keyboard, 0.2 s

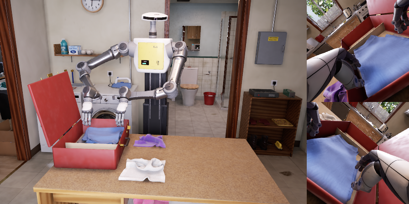R -452 606 1627, 0 100 -3, 4 -3 -100, 44, tips 14 21 134, 25 81 136, 7 81 136, -12 81 131. L -233 606 1625, 0 100 -3, 10 3 99, 41, tips 14 -22 135, 25 -80 136, 6 -79 135, -12 -80 132. Base. Camera 729, 0 27 96, 100 -1 0

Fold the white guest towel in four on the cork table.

R> d1 r9 w1 z3 thumb 0 -1 0 ring 0 2 0 L> r9 w1 z5 thumb 1 1 0 index 0 -1 0 middle 0 -1 0 ring 0 -1 0
